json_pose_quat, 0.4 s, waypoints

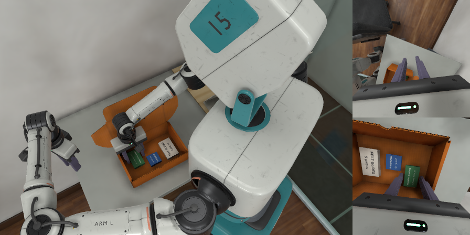R 457 82 773, 0 -1 -100, 40 92 -1, 57. L 528 285 960, 0 0 -100, 99 11 0, 31. Base. Camera -41 384 1847, 37 -43 -82, -80 -60 -4
{"right": {"position": [0.457, 0.082, 0.773], "rotation": [0.002, 0.203, 0.979, -0.003], "gripper": 0.057}, "left": {"position": [0.528, 0.285, 0.960], "rotation": [0.002, -0.666, -0.746, -0.001], "gripper": 0.031}, "base": [0.000, 0.000, 0.000]}

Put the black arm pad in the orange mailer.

{"right": {"position": [0.431, 0.042, 0.862], "rotation": [0.005, 0.295, 0.956, -0.005]}, "left": {"position": [0.527, 0.285, 0.961]}}
